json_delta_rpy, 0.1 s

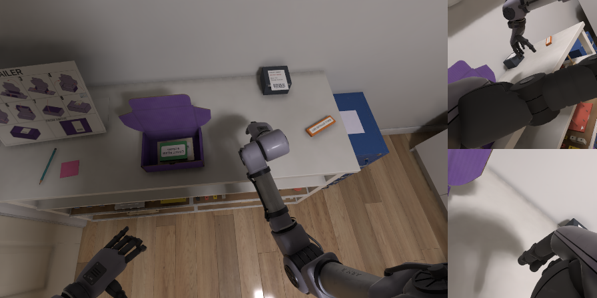R 497 -275 928, 0 0 -100, 95 -31 0, 87, tips 15 -4 124, 25 98 127, 5 99 125, -15 98 122, -38 94 107. L 300 221 970, 13 -23 -97, -49 83 -26, 77, tips 120 3 40, 24 -89 123, 5 -87 120, -14 -84 117, -42 -112 96. Base. Camera 215 -25 1662, 38 -18 -91, -42 -91 0

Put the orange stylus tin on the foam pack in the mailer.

{"right": {"position": {"x": -4.8, "y": -21.1, "z": 0.0}, "rotation": {"roll": 0.0, "pitch": 0.0, "yaw": 1.6}, "grip": 0.75, "thumb": {"thumb_x": 0.1, "thumb_y": 3.3, "thumb_z": 0.1}, "index": {"index_x": 0.0, "index_y": -2.6, "index_z": 0.4}, "middle": {"middle_x": 0.0, "middle_y": -3.9, "middle_z": 0.0}, "ring": {"ring_x": 0.2, "ring_y": -3.4, "ring_z": 0.0}}, "left": {"grip": 0.79}}
